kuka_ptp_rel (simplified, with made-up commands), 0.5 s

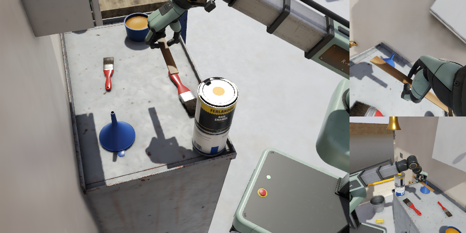R joints -15 112 110 100 19 -80 -31, 662 239 238, 0 0 -100, 67 74 0, 10, tips 18 29 107, 18 63 108, 6 45 63, -10 43 56. Torso joints 607. Camera 291 885 877, 27 -54 -79, -88 -48 2

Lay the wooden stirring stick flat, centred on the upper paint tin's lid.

PTP_REL {A1 -7.63, A2 6.96, A3 -25.9, A4 -25.7, A5 -4.41, A6 -4.70, A7 8.58}
GRIP(0.0)
